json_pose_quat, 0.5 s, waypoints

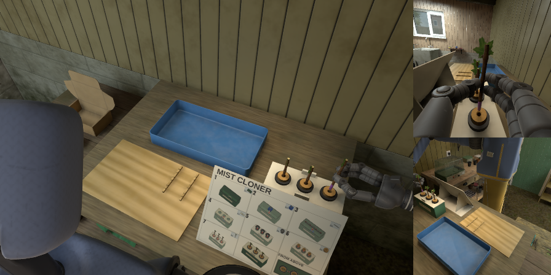R 608 -541 249, 37 92 -12, 93 -38 2, 3, tips 0 -13 176, 15 14 177, -15 12 178. Base. Camera -39 -230 1068, 67 13 -74, 18 -98 -1
{"arm": {"position": [0.608, -0.541, 0.249], "rotation": [0.364, -0.617, -0.424, -0.554], "gripper": 0.003, "thumb": [0.000, -0.013, 0.176], "index": [0.015, 0.014, 0.177], "middle": [-0.015, 0.012, 0.178]}, "base": [0.000, 0.000, 0.000]}

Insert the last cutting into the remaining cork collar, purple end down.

{"arm": {"position": [0.608, -0.540, 0.226], "rotation": [0.353, -0.616, -0.438, -0.551], "gripper": 0.000, "thumb": [0.000, -0.001, 0.171], "index": [0.015, 0.006, 0.174], "middle": [-0.015, 0.002, 0.174]}}
